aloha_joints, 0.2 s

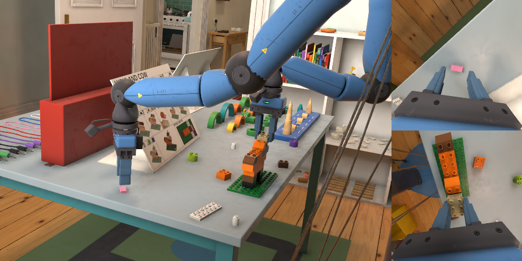R joints -33 -10 117 0 -107 121, 322 -58 130, 0 0 -100, 100 3 0, 31. L joints 6 30 50 0 -80 -144, 595 271 44, 0 0 -100, 67 -74 0, 52. Torso joints 733. Base. Camera -66 1207 520, 42 -86 -29, -89 -46 7
[0.108, 0.516, 0.880, 0.002, -1.394, -2.512, 0.55, -0.574, -0.173, 2.050, 0.003, -1.874, 2.113, 0.33, 0.733, 0.000, 0.000, 0.000]

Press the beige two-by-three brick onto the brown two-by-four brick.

[0.109, 0.516, 0.879, 0.002, -1.394, -2.513, 0.55, -0.575, -0.172, 2.050, 0.003, -1.874, 2.114, 0.00, 0.733, 0.000, 0.000, 0.000]
